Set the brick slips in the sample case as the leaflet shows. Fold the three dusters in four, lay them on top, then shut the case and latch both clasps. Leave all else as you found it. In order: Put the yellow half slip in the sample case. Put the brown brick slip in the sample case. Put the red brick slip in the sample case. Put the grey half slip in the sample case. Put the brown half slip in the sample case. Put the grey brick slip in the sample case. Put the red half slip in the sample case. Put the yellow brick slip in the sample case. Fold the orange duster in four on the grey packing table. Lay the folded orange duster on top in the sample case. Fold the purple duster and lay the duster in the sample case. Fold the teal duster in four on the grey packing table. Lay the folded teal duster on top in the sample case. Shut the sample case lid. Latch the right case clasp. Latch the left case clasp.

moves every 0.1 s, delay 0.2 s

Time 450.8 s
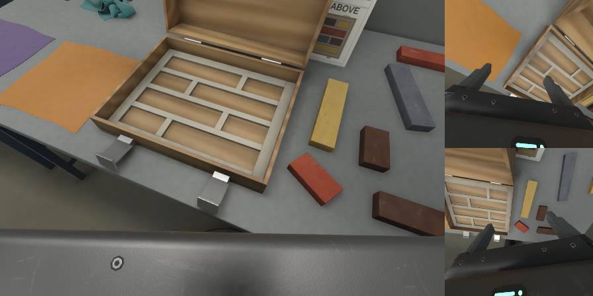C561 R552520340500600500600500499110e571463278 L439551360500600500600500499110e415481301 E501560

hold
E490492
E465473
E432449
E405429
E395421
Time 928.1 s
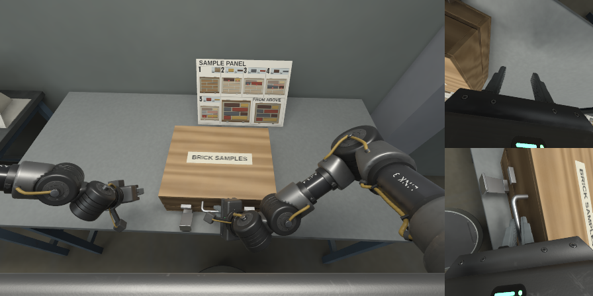C555 R494674308457576549502447585010e579599315 L422670321501588548401509486053e362574289 E500554

R501502500e501506496
R501502500e501505497
R501501500501501501500e501505497
R501501500e501505496
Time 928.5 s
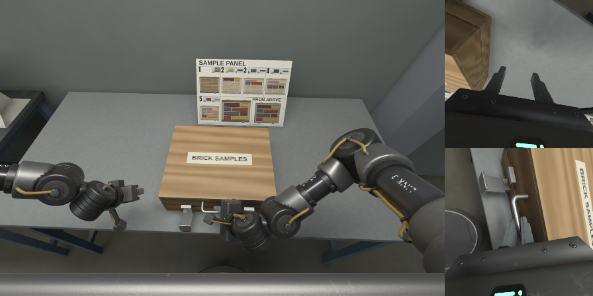C555 R494674307458576550502446584010e579600314 L421670321501588548401509486053e362574289 E500554

R501501500e501505496
R501502500e501505497
R501502500e501505497
R500501500e501505496
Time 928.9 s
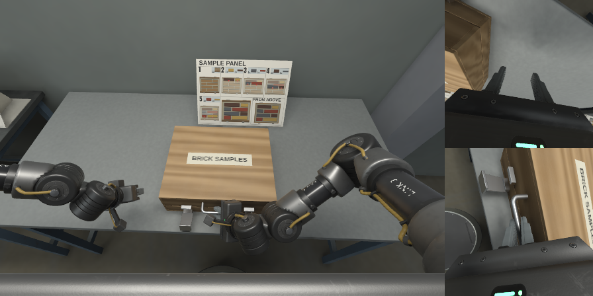C555 R494676307457575551503445584010e579603313 L421670321501588548401509486053e362574289 E500554

R500502500501500500500e502506495
R500503500e502508494
R500499500e500499501
Re498496503
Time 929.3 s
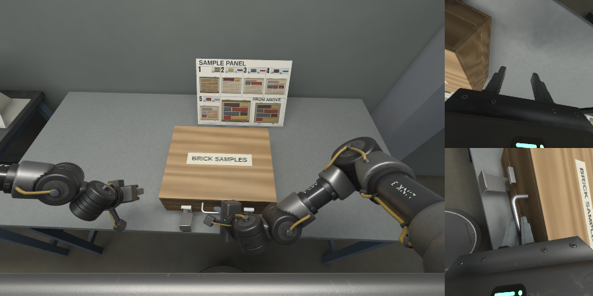C555 R494676307457575551503445583010e580604311 L421670321501588548401509486053e361574289 E500554

hold
hold
hold
hold
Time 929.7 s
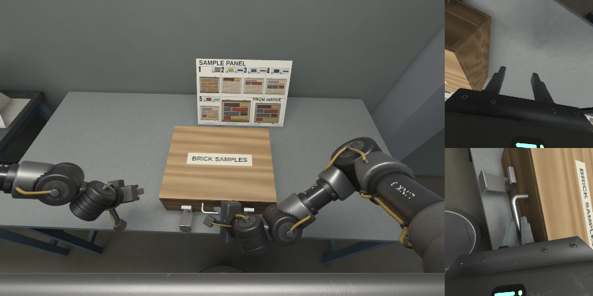C555 R494676307458575551502444583010e580604311 L421670321501588548401509486053e362574289 E500554

R501499500500501501500
hold
hold
hold
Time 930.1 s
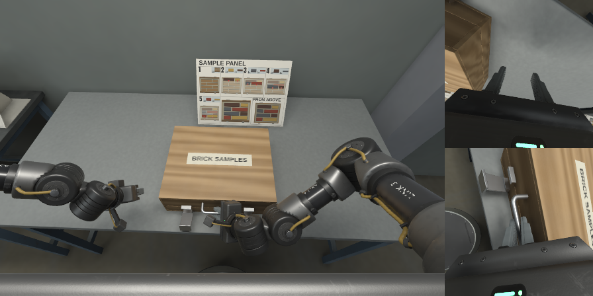C555 R494676307457575551502444583010e580604311 L421670321501588548401509486053e362574289 E500554

hold
R500499499499501500513
hold
hold
R501499500500500500506
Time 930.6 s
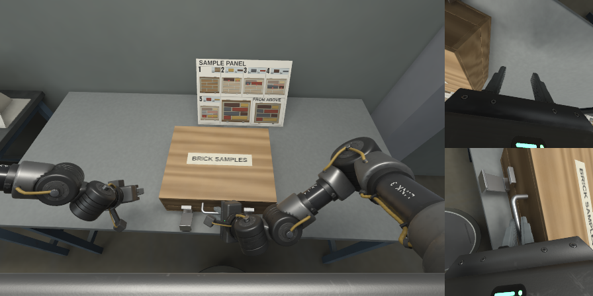C555 R494676307458575551503445583010e580605311 L421670321501588548401509486053e362574289 E500554

R503495497
R506490493
R507486490e492486511
R507486490e486483514
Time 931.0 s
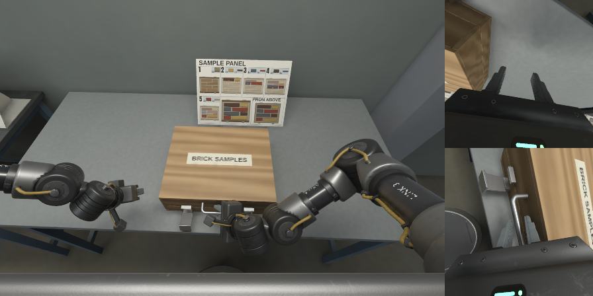C555 R494675307458575551503445584024e581605311 L421670321501588548401509486053e362574289 E500554

R507486491
R507487492e479490510
R505492495e488500502
R503498497
